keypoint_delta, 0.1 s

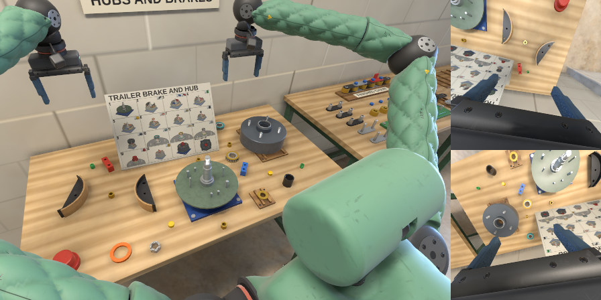R 78 376 840, 1 100 0, -92 1 -39, 110. L -427 386 651, 1 100 0, -92 1 -39, 110. Base. Camera 757, 4 66 75, 100 -6 0

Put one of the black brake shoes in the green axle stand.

R508498498498500500498499500 L507495498499500501499501500 B477464501
